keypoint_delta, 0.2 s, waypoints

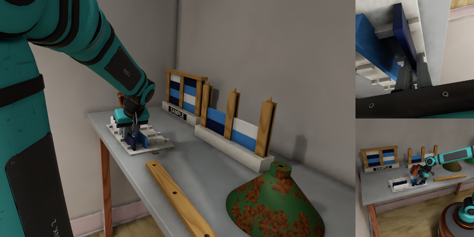R -172 329 822, -26 86 44, -86 0 -50, 8. Base. Camera 371, 1 30 95, 100 -5 0

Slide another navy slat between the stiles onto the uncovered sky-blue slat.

R501478500493501497506501505 B500500500
